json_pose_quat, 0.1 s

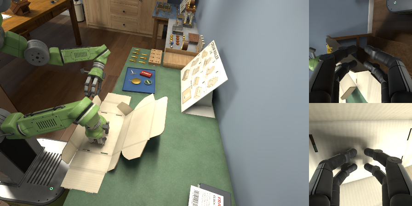R 510 -33 841, 2 31 -95, 3 95 31, 13, tips 18 -14 146, 18 15 147, -18 15 147, -18 -15 147. L 380 191 858, -2 -83 -56, 2 56 -83, 14, tips 19 15 147, 18 -15 146, -18 -15 147, -18 15 147. Base. Camera 716 -443 1495, 1 71 -70, 99 10 12
{"right": {"position": [0.510, -0.033, 0.841], "rotation": [0.006, 0.014, 0.988, 0.155], "gripper": 0.013, "thumb": [0.018, -0.014, 0.146], "index": [0.018, 0.015, 0.147], "middle": [-0.018, 0.015, 0.147], "ring": [-0.018, -0.015, 0.147]}, "left": {"position": [0.380, 0.191, 0.858], "rotation": [0.002, -0.014, -0.884, 0.467], "gripper": 0.014, "thumb": [0.019, 0.015, 0.147], "index": [0.018, -0.015, 0.146], "middle": [-0.018, -0.015, 0.147], "ring": [-0.018, 0.015, 0.147]}, "base": [0.000, 0.000, 0.000]}

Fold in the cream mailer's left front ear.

{"right": {"position": [0.508, -0.034, 0.831], "rotation": [0.003, 0.014, 0.988, 0.153], "gripper": 0.027, "thumb": [0.016, -0.028, 0.150], "ring": [-0.018, -0.024, 0.149]}, "left": {"position": [0.392, 0.179, 0.856], "rotation": [0.004, -0.015, -0.884, 0.468], "thumb": [0.019, 0.016, 0.147], "index": [0.018, -0.015, 0.147], "ring": [-0.018, 0.016, 0.147]}}
